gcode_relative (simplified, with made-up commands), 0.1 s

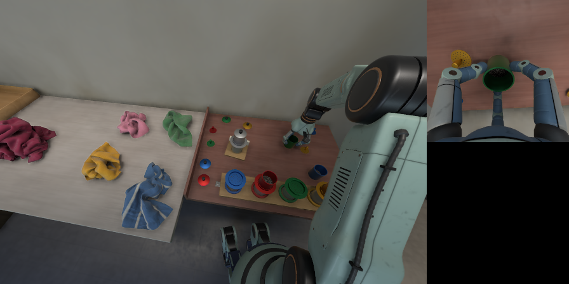R 455 -243 843, 0 0 -100, 76 65 0, 47, tips 0 -30 146, 28 16 146, -28 16 146. Base. Camera 51 203 1426, 59 -6 -80, -10 -100 0

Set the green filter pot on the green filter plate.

G91 G1 X-1.5 Y0.7 Z4.7 A0.0 B0.0 C0.0 S31.5
